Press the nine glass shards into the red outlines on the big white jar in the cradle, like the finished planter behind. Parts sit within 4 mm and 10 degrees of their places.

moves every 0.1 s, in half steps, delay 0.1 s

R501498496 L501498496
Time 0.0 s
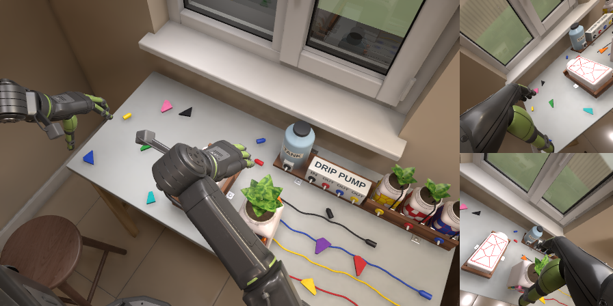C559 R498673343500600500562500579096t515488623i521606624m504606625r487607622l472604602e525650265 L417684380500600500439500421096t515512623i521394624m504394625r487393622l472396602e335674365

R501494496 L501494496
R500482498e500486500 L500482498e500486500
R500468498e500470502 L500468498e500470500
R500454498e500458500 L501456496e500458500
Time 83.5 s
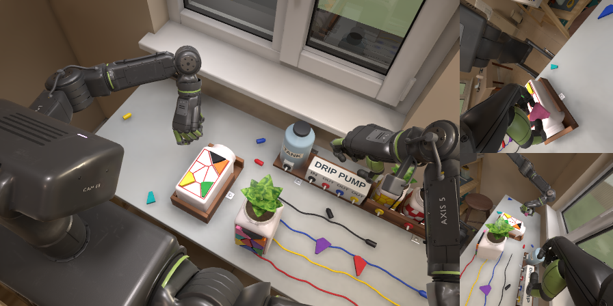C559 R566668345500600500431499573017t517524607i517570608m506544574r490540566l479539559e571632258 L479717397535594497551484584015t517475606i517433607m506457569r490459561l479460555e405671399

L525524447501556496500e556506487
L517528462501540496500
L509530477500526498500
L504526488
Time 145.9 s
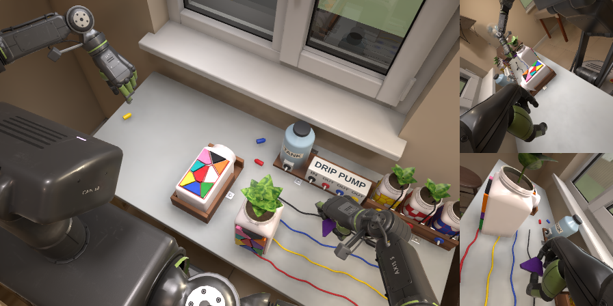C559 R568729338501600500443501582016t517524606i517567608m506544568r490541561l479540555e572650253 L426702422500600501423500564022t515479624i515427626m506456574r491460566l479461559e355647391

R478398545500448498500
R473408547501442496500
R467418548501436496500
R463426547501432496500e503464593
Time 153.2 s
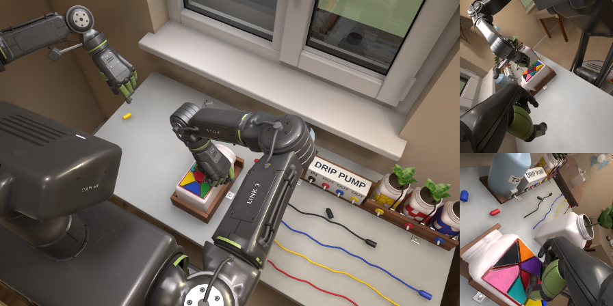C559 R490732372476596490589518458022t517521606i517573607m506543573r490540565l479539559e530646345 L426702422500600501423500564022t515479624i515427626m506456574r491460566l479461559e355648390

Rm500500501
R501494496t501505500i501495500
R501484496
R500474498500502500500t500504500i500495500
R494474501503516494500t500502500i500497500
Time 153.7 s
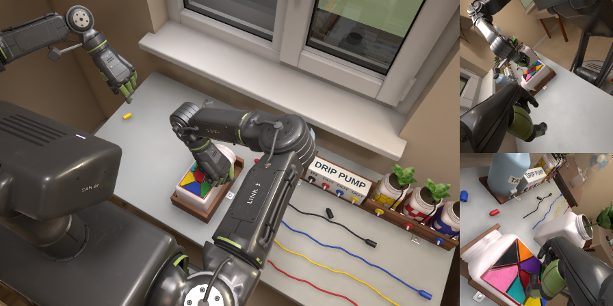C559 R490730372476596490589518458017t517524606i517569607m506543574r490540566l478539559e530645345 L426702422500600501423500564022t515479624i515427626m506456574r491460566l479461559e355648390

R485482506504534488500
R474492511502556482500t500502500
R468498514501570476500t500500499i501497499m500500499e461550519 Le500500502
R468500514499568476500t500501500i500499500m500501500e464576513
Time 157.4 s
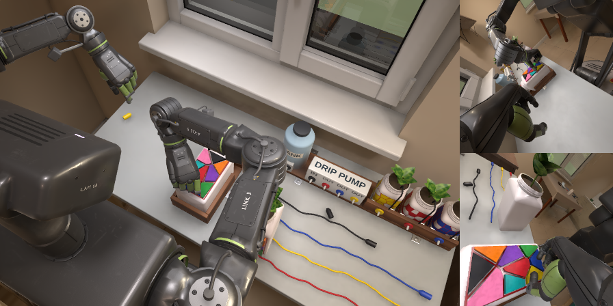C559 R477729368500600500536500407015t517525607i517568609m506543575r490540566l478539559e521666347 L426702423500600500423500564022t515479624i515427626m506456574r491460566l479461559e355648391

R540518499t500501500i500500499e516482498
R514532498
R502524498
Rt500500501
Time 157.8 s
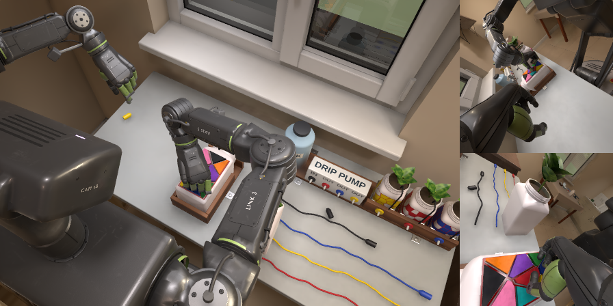C559 R484731368500600500536500407015t517526605i517568606m506543575r490540566l478539559e525663346 L426702422500600501423500564022t515479624i515427626m506456574r491460566l479461559e355648390

hold
hold
R502498498t500499502i499500503e495490503
R502480500t500497502i499502503e497470506
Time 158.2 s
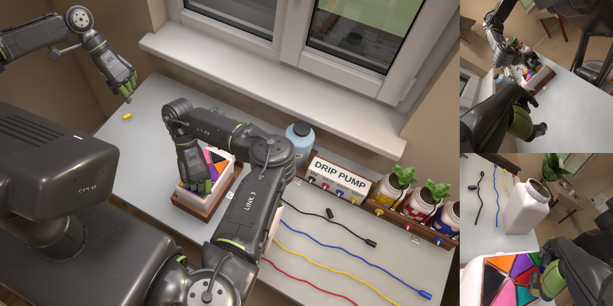C559 R484731369500600500536500407014t517526605i517568606m506543575r490540566l478539559e525663346 L425702422500600501423500564022t515479624i515427626m506456574r491460566l479461559e355648391

R507480521t500497501i499503502e491490505
R514488542i500502500e484522502
R517496551i500500499e475530503
R518502549
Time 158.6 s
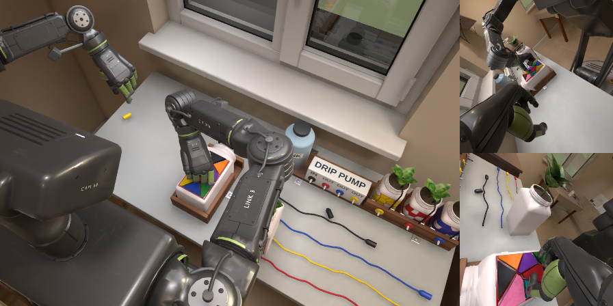C559 R486729375500600499536499407019t517523607i517571609m506543575r490540566l478539559e524662347 L426702422500600501423500564022t515479624i515427626m506456574r491460566l479461559e355648390

R512520530
R505534509
R501526496
Rt500500501
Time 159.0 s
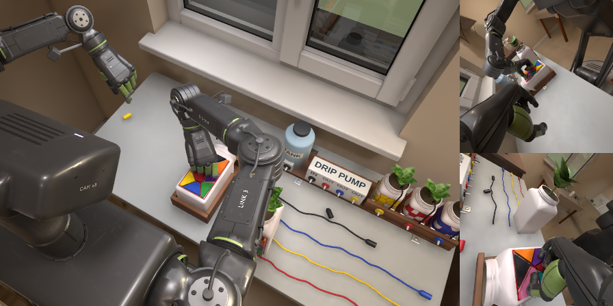C559 R488731381500600499536499407018t517524605i517570606m506543575r490540566l478539559e519665348 L425702422500600501423500564022t515479624i515427626m506456574r491460566l479461559e355647390

hold
hold
R501498496t500499502i499501503
R504480499t500499503
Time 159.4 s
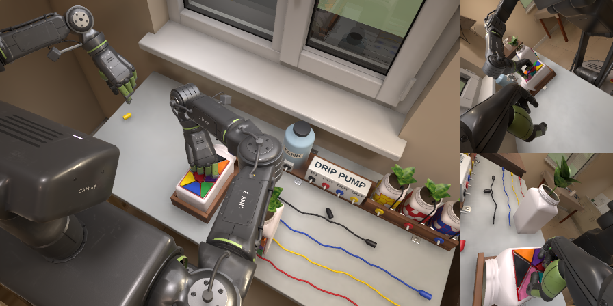C559 R488731381500600500536500407017t517525605i517570606m506543575r490540566l478539559e519665348 L425702422500600501423500564022t515479624i515427626m506456574r491460566l479461559e355647391

R523480509i499501503
R538492515t501500500i500499500
R531516510t500500499i500499499
R514532502t500500499
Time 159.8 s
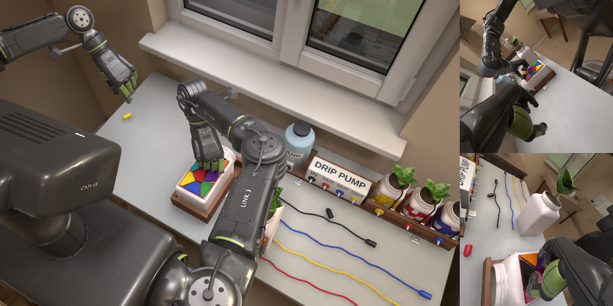C559 R493730383500600499536499407018t517524607i517570609m506543575r490540566l478539559e521663348 L426702422500600501423500564022t515479624i515427626m506456574r491460566l479461559e355647390

R502526498
R501522496
hold
hold
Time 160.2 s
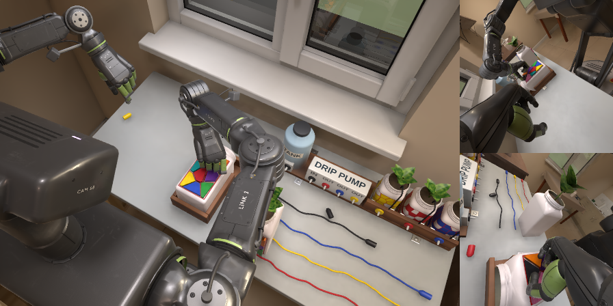C559 R494731384501600500536500407018t517524605i517570606m506543575r490540566l478539559e520664348 L425702422500600501423500564022t515479624i515427626m506456574r491460566l479461559e355647391

R501508496t500498502i499502503
R501494496t500497503
R501470496
R501442492i499503502
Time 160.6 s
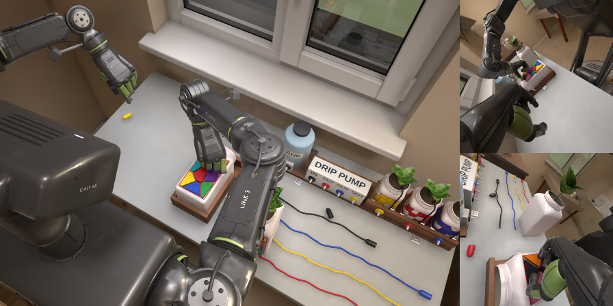C559 R494730384500600499536499407020t517522607i517571608m506543575r490540566l478539559e520664348 L426702423500600500423500564022t515479624i515427626m506456574r491460566l479461559e355648391

R502416486t500500499i500501500
R501402478t500501499i500499499e527438496
R502400468e529424494
R501406462500500500500e526418489
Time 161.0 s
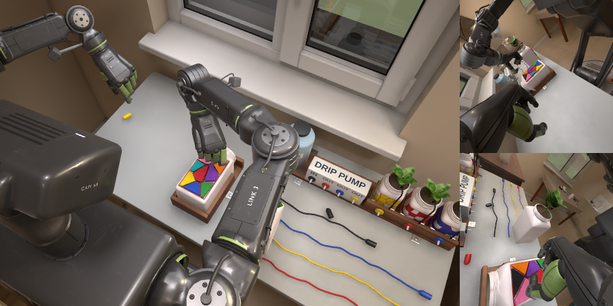C559 R494713381500600500536500407021t517522607i517572608m506543575r490540566l478539559e525655347 L426702422500600501423500564022t515479624i515427626m506456574r491460566l479461559e355648390

R502418456e524414483
R502430454e519416480
R502448458e513432482
R500464468e506450485
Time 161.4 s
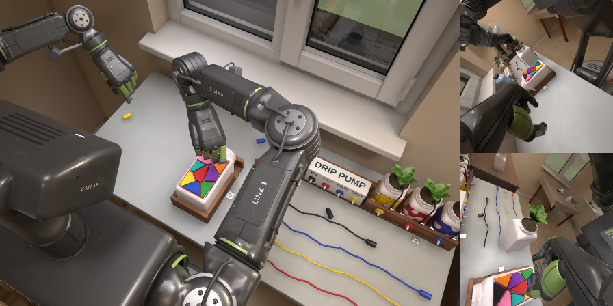C559 R494696372500600501536500407020t517523607i517571608m506543575r490540566l478539559e531636343 L426702422500600501423500564022t515479624i515427626m506456574r491460566l479461559e355648390

R501482480e501472492
R501494492
hold
hold
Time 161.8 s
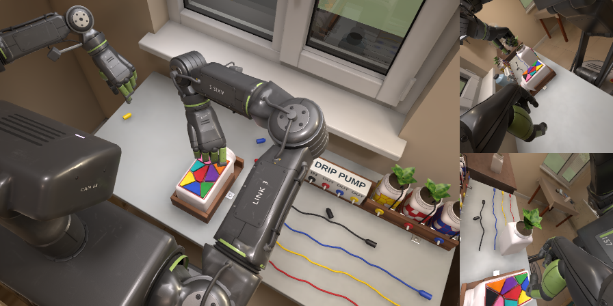C559 R494693369500600500536500407020t517523607i517571608m506543575r490540566l478539559e532629341 L426702422500600501423500564022t515479624i515427626m506456574r491460566l479461559e355648390

hold
hold
hold
hold
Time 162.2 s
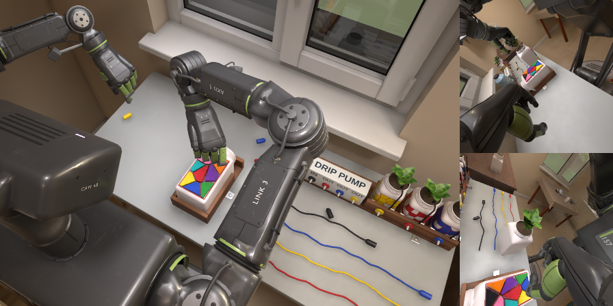C559 R494693369500600500536500407020t517523607i517571608m506543575r490540566l478539559e532629341 L426702422500600501423500564022t515479624i515427626m506456574r491460566l479461559e355648390

hold
hold
hold
hold
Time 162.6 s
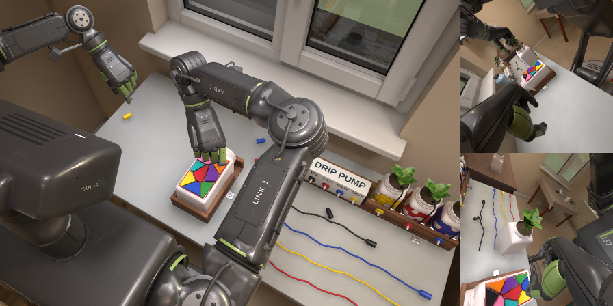C559 R494693369500600500536500407020t517523607i517571608m506543575r490540566l478539559e532629341 L426702422500600501423500564022t515479624i515427626m506456574r491460566l479461559e355648390

done
